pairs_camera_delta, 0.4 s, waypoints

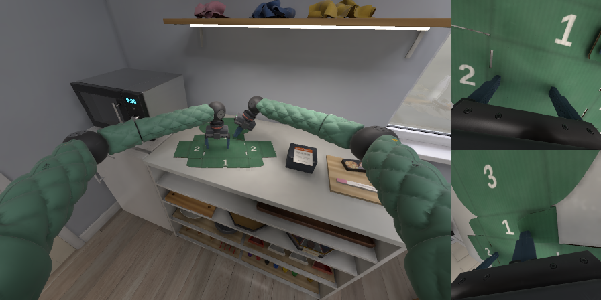R 61 -89 970, -47 69 55, 88 37 30, 0. L -41 -18 901, 0 78 62, 100 0 0, 100. Base. Head 0 38. Camera 561, 0 -78 -62

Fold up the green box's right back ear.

R: position x=+20 y=+8 z=-36 rotation rx=+0.0 ry=+3.3 rz=-4.1 | L: position x=-1 y=+13 z=+9 rotation rx=-0.1 ry=+0.0 rz=+0.1 grip=+1 | base forward=+0 left=+0 turn_left=+0.0 | head pan=-0.1 tilt=+0.2
